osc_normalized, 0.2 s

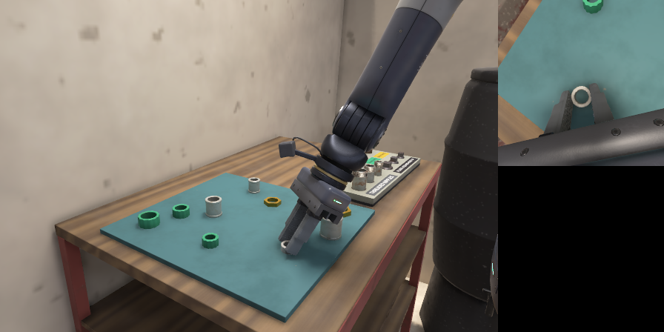R 461 151 848, 32 38 -87, 76 -65 -1, 27. Base. Camera 204 628 1168, 55 -77 -32, -81 -59 0

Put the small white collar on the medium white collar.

[0.012, -0.050, 0.103, 0.003, -0.011, -0.028, 0.99, 0.000, 0.000, 0.000]
